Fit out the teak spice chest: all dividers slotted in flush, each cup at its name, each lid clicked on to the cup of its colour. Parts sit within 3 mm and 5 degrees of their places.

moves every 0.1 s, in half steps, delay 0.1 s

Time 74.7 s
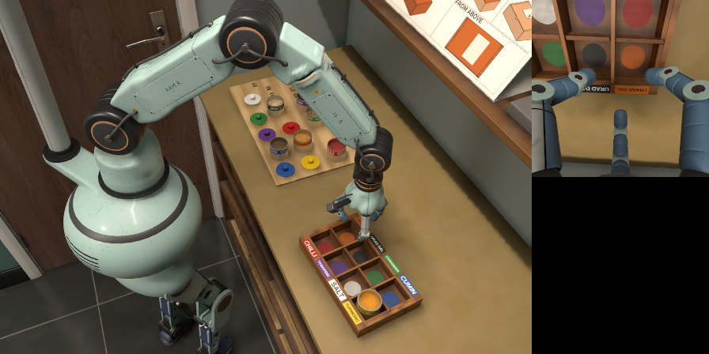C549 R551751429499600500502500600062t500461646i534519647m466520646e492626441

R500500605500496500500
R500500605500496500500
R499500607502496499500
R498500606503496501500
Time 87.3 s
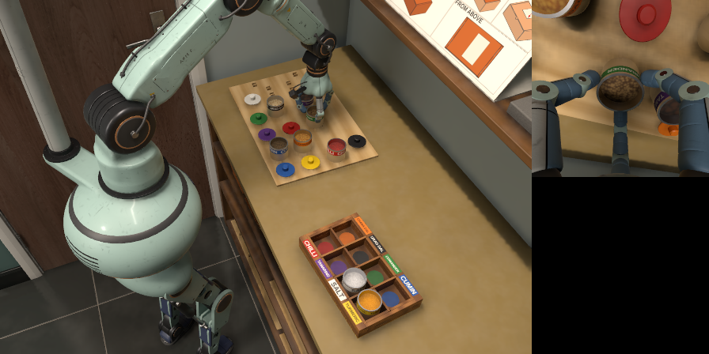C549 R531760539500600500484500599052t500466646i529517647m470517646e482637500

Rt500506498i492495497m508495498
Rt500512496i484490494m516491495
Rt500517494i479488491m521488491
R500496500
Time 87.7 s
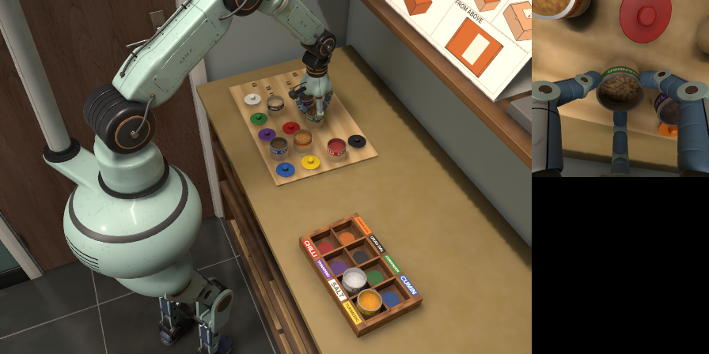C549 R531760538500600500484500599048t500468646i528516646m472516646e482637500

R501476502m520489492
R501454497
R504440479
R509436455
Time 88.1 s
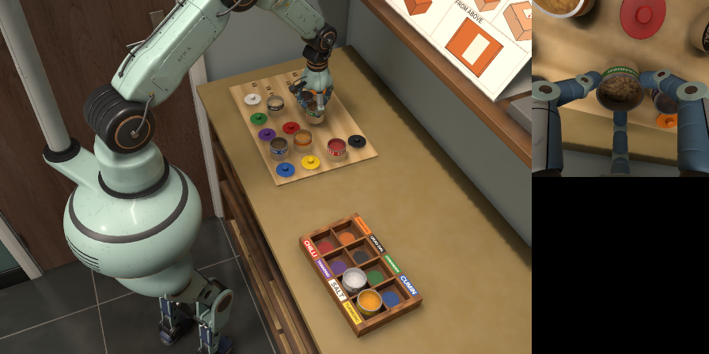C549 R531753538500600500484500599048t500468646i527516646m472516646e480634499

R516454426
R520474402
R522490395
R521496393
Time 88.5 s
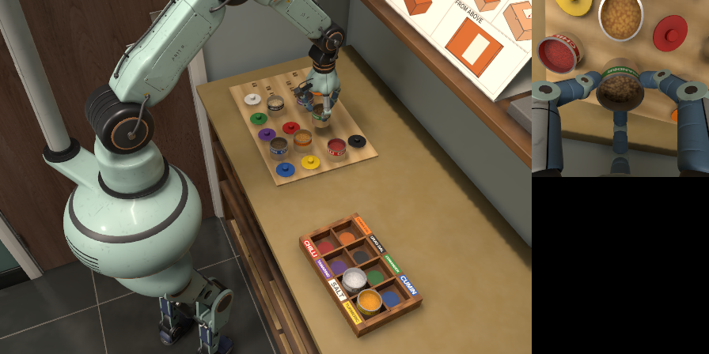C549 R535745520500600501484499599048t500468646i527516646m472516646e479624489

R522498395498500501500
R521498393
R522500395
R522500395
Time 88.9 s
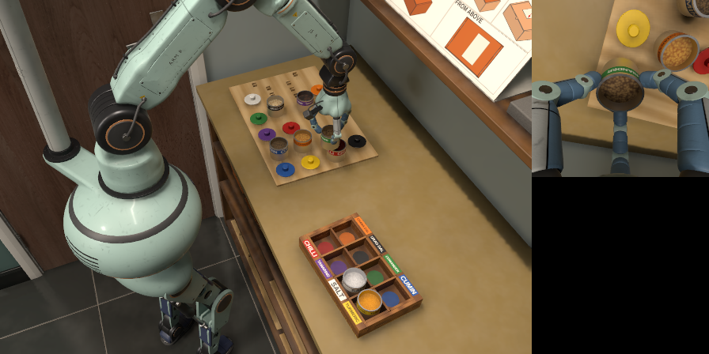C549 R539744496500600501484499599048t500468646i527516646m472516646e482620477

R521498393
R521498393
R521500393
R522500395
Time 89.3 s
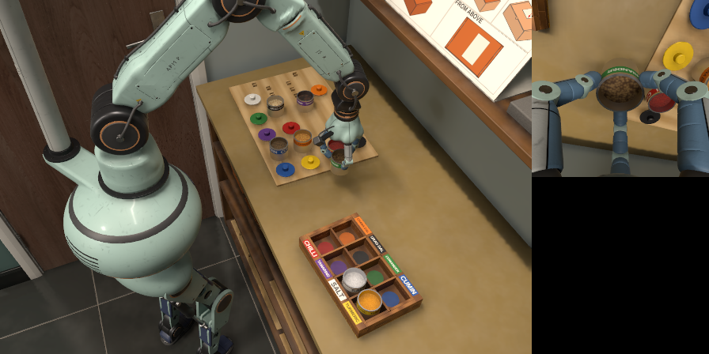C549 R544744473500600501483499599048t500468646i527516646m472516646e485619465

R522498395
R520498395
R520498395
R523500392
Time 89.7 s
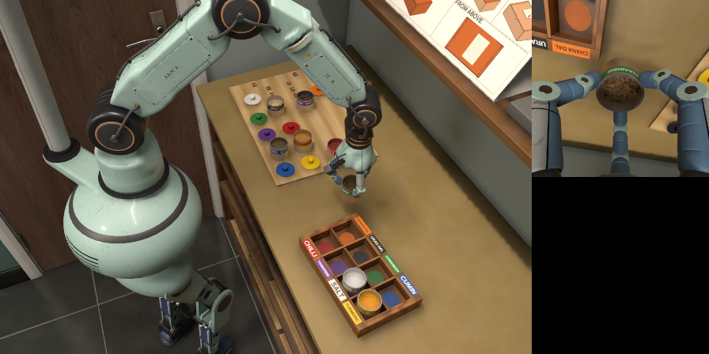C549 R549744449500600501483499599048t500468646i527516646m472516646e488620453

R523500392
R522498395
R522498395
R521500393
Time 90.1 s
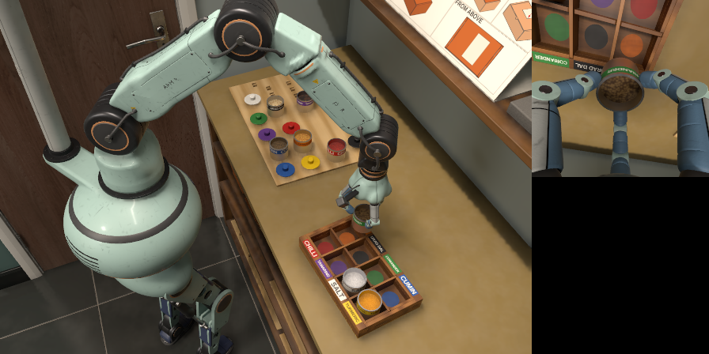C549 R554744426500600501483499599048t500468646i527516646m472516646e490623441

R520506395
R519510402
R513522431
R508530459
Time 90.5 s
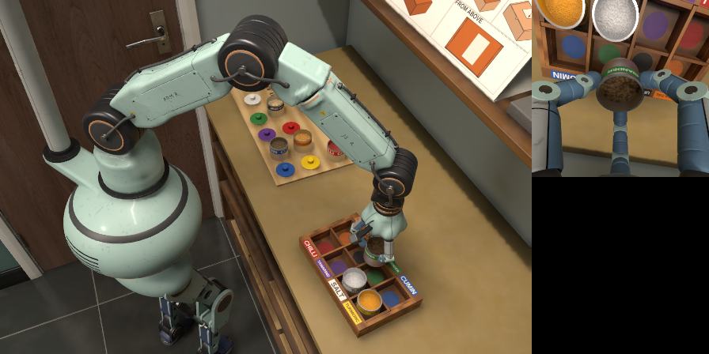C549 R558746403500600500484499599048t500468646i527516646m472516646e493630428

R504522483i481488492m520490492
hold
hold
hold
